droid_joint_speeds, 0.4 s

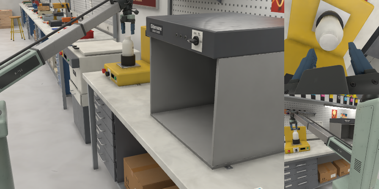R joints -24 111 306 306 0 -111 171, 998 423 331, 0 0 -100, -55 83 0, 70. Camera 219 -1787 662, 35 88 -32, 93 -37 -1

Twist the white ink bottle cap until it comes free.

[0.02, -0.05, -0.022, -0.022, 0.02, 0.04, 0.02, 0.46]
